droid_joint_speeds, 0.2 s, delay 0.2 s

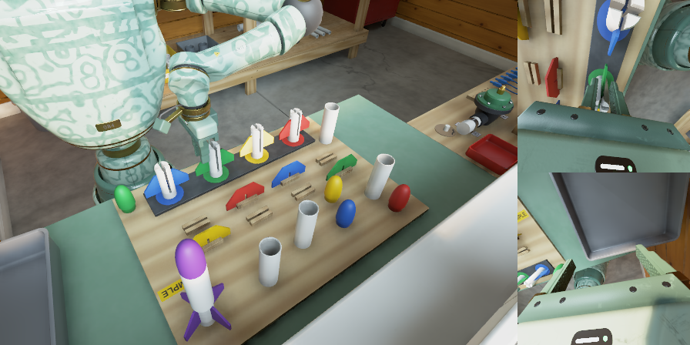R joints 115 51 -101 106 -114 108 -161, 478 -254 249, 0 0 -100, 0 -100 0, 110. L joints 92 51 -103 133 104 -96 32, 343 188 107, -1 0 -100, -99 -15 1, 21. Torso joints 306. Base. Camera 909 68 620, -63 30 -71, 43 90 1

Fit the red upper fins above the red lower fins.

[0.00, 0.00, 0.00, 0.00, 0.00, 0.00, 0.00, 0.00, 0.12, 0.06, 0.09, -0.18, 0.24, -0.07, -0.23, 0.81, 0.000, 0.000, 0.000, 0.00]
